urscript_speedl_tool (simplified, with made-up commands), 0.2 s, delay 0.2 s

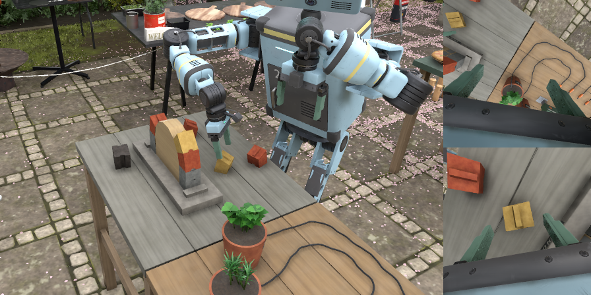R 35 841 1278, 21 98 -6, -33 1 -95, 86. L 231 552 1054, 0 100 0, 75 0 -66, 110. Base. Camera 1771, 2 55 84, 100 -3 0

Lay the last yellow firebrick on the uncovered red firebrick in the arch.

right: speedl(in_tool([-0.022, 0.004, 0.146, -0.03, 0.01, 0.01]), a=5)
right: rq_move(56)
left: speedl(in_tool([0.000, 0.000, 0.000, 0.00, 0.00, 0.00]), a=5)
left: rq_move(0)
set_base([0.000, 0.000, 0.00])
